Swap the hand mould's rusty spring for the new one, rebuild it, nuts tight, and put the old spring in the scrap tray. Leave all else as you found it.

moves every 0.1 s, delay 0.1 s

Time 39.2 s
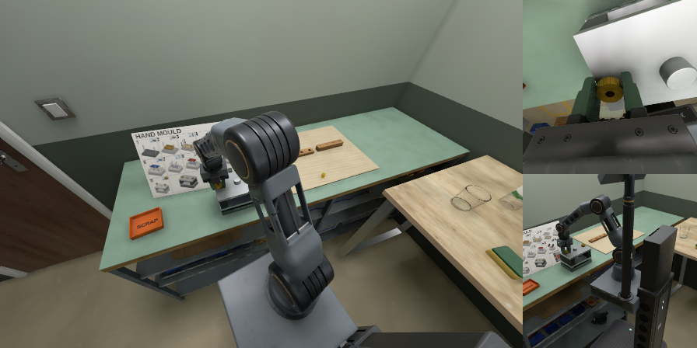C548 R453640362500600500594500535031e496545305 E472548

R501499500500442501500
R501499500499442500500
R501499500499442500500
R501500500499443500500
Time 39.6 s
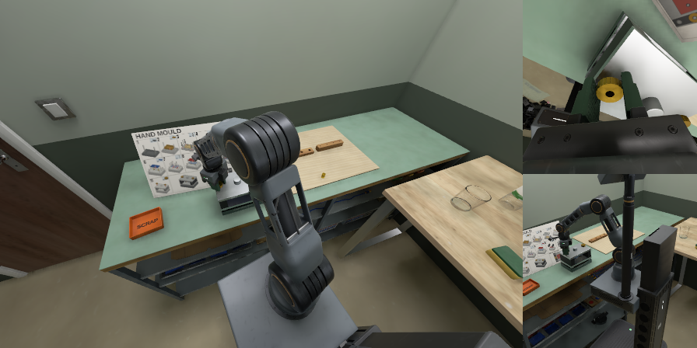C548 R453640362500600500543500590031e496545305 E472548

R501500500500442500500
R501500500500442501500
R501499500500442501500
R501499500500442500500
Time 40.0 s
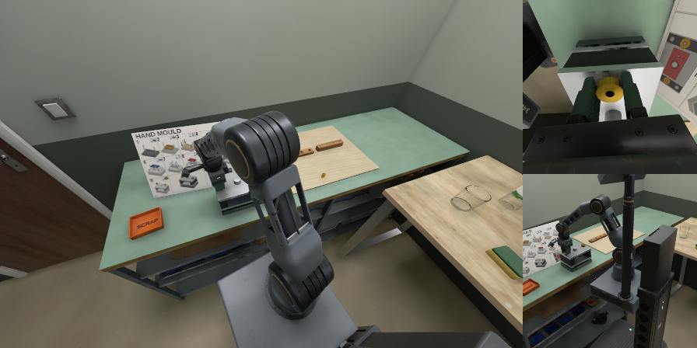C548 R453640362500600500447500585031e496545305 E472548

R501500500500443500500
R500499500500446500500
R500497500500466500500
R500495500
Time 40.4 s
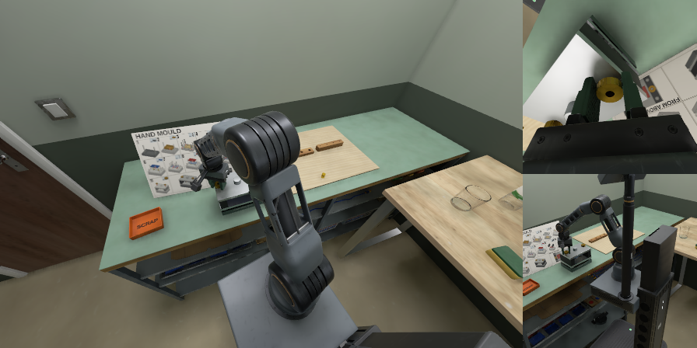C548 R453640362500600500401501516031e496545305 E472548

hold
hold
hold
R500494500
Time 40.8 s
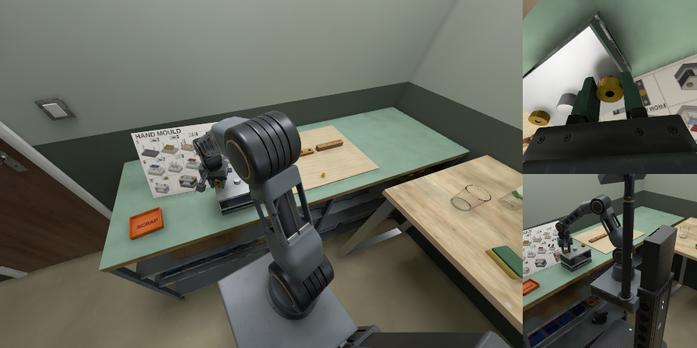C548 R453639362501600500400501506031e496544305 E472548

R501487500
R501482501500501500500
R503482504500505500500
R509487513500518500500
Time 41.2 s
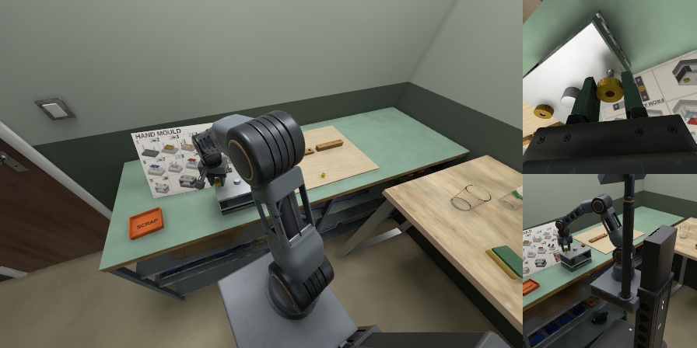C548 R453634362501600500400501506031e498543303 E472548

R517494521500531500500
R524500528500542500500
R527502532500549500500
R528504534500551499500
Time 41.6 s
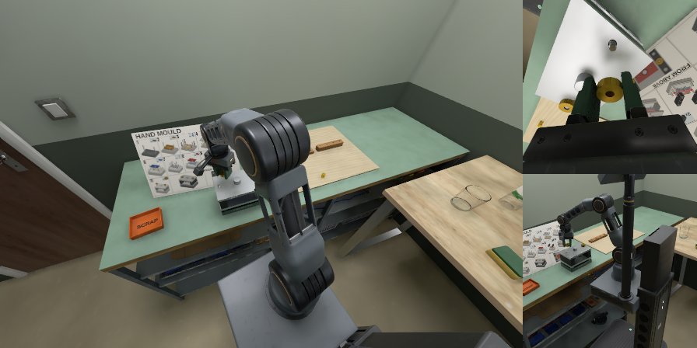C548 R460631370500600499412500548031e500544306 E472548

R528506535500551499500
R528507534501551499500
R528508534501551499500
R528509534500552499500
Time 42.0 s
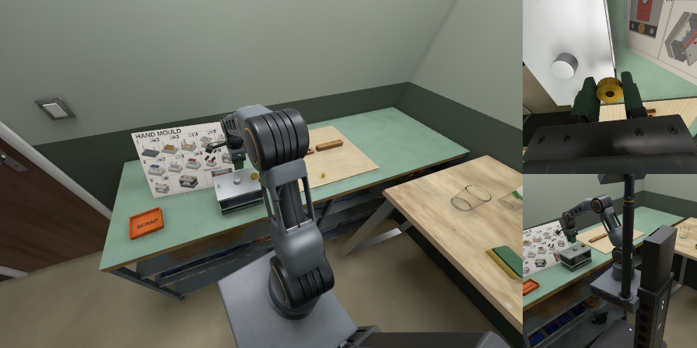C548 R473633386500600500473500596031e502548315 E472548

R528511534500552500500
R529514534501552500500
R528517534501551499500
R526522532500548499500
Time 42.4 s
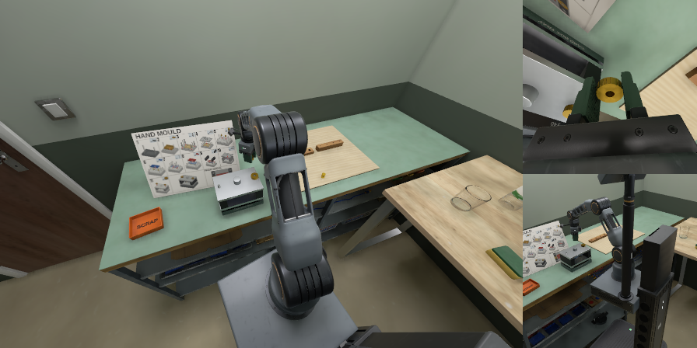C548 R485638401500600500551500586031e506555326 E472548

R524527530500545500500
R520530525501537500500
R516533520501530500500
R511535513500521500500
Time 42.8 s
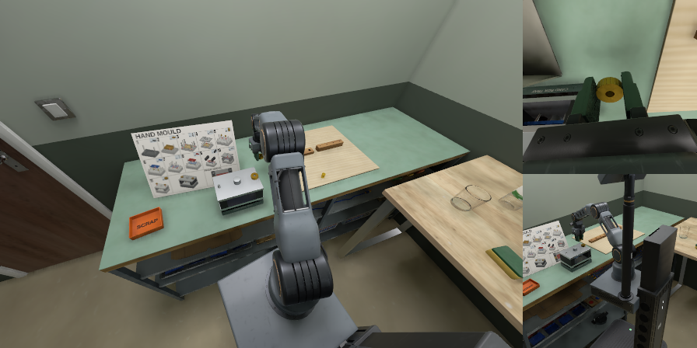C548 R496650414500600500593500536031e509566337 E472548

R507535508500513500500
R503527504501507499500
R501517502
R500507500500500500500
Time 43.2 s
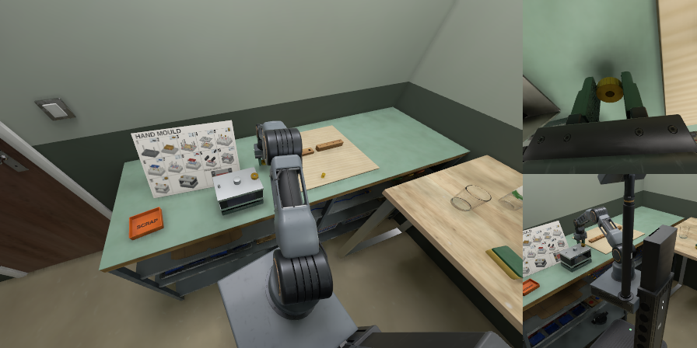C548 R500664418500600500599500513031e510576343 E472548

hold
hold
R499503499
R499508500
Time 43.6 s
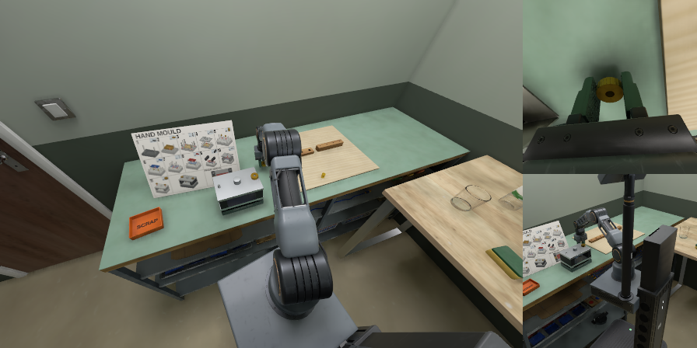C548 R500666418500600500599500513031e510577344 E472548

R500510500
R500509500
R500508500
R500507500
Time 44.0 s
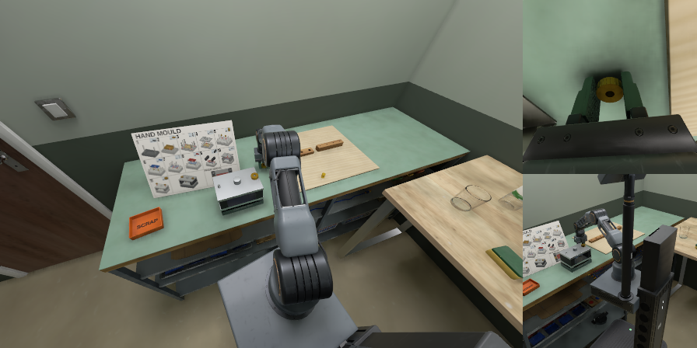C548 R500670418500600500599500513031e510579345 E472548

R500504500
hold
hold
R500503500500500500515
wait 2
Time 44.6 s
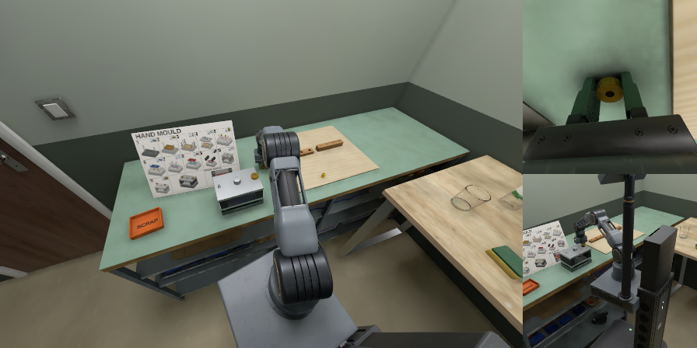C548 R500671419500600500599500513031e510580346 E472548

hold
R500502500
hold
R500497500
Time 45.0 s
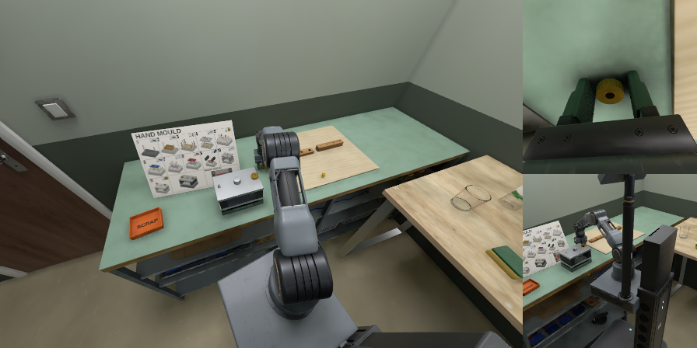C548 R500672418500600500599500513046e510580346 E472548

R500492500
R500482498500503500500
R499471496500507500500
R498464493500513500500
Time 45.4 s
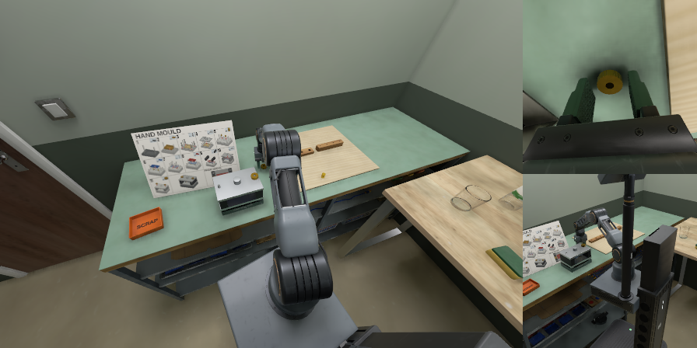C548 R500666418500600500600500509046e510577344 E472548

R497462489500521500500
R496462483500530500500
R494465477499540500500
R493469474499546500500
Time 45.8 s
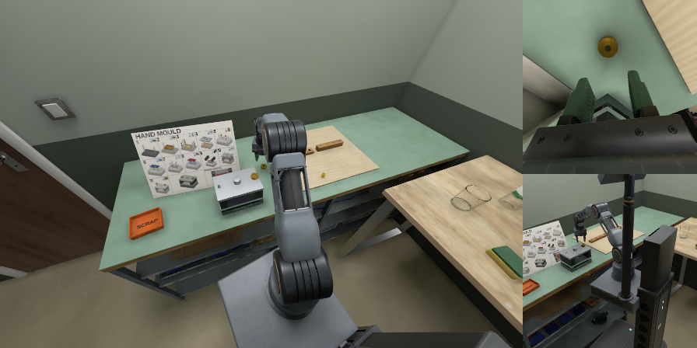C548 R498649412500600500596500471046e510566337 E472548

R494475473500549500500
R494480472500551500500
R493484471499551500500
R493486472499551500500
